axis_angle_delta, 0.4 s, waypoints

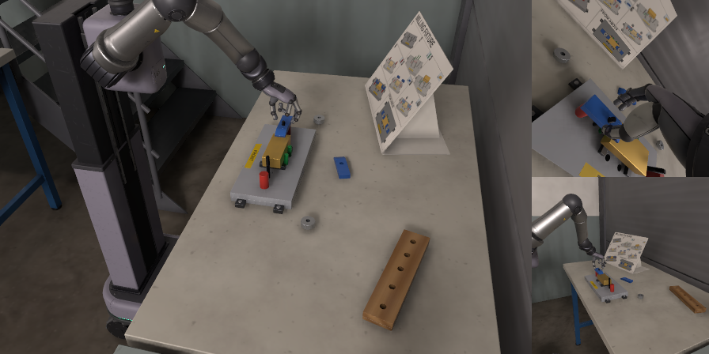R 482 9 985, 0 0 -100, 100 -1 0, 38, tips 13 13 104, 21 64 106, 6 64 106, -8 35 48. Base. Camera 749 -1164 1700, -21 76 -61, 97 24 -4

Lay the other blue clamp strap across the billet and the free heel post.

position: 4.8 -1.8 4.1; rotation: 0.01 -0.01 1.00 5.0; gripper: 4.2; thumb: -0.1 -0.1 0.0; index: -0.1 0.3 0.0; middle: 0.0 0.2 0.0; ring: 0.0 -0.1 0.7
base: 0.0 0.0 0.0
